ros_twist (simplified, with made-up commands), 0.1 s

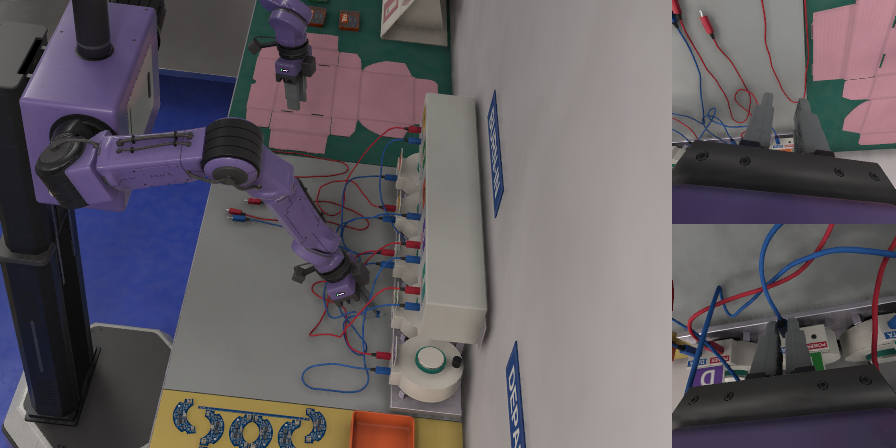R 608 -165 863, 57 0 -82, 0 100 0, 11. L 406 311 999, 13 -4 -99, 31 95 0, 27. Base. Camera 500 -1442 2329, 1 72 -70, 99 7 9

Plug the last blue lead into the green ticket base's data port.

right_twist: {linear: {x: 0.033, y: -0.002, z: 0.000}, angular: {x: 0.00, y: 0.00, z: 0.00}}
right_gripper: {position: 0.000}
left_twist: {linear: {x: 0.000, y: 0.000, z: 0.000}, angular: {x: 0.00, y: 0.00, z: 0.00}}
left_gripper: {position: 0.027}
cmd_vel: {linear: {x: 0.000, y: 0.000}, angular: {z: 0.00}}
